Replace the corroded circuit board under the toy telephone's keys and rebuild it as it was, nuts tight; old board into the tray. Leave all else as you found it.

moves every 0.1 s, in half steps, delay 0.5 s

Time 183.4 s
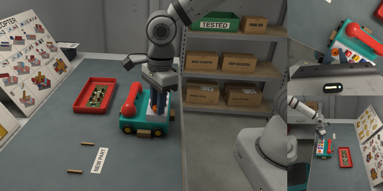C529 R512594393500600500462500593024e591488389

R500500502502622498500
R500500502502622498500
R500500502502622498500
R500502502502622500500
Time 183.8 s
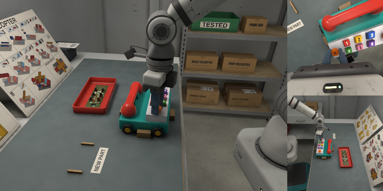C529 R512594393500600500549500587024e591488389

R500502502502622500500
R500500502500622498500
R500500502500622498500
R500500502500622498500
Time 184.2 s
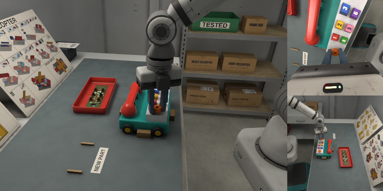C529 R512595393500600500599500517024e591488389

R500502502500614498500
R500500502500574498500
hold
R500500502500504500500
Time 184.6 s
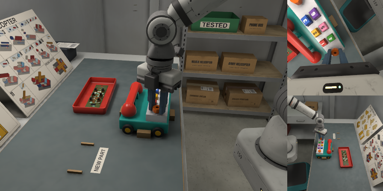C529 R512595393500600500575500434024e591488389

hold
hold
R500500502500500500510
R500500502500500500507
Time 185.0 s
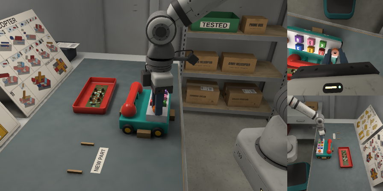C529 R512595393500600500519500402024e591488389

hold
hold
R500500498500490500500
R500500498500452500500
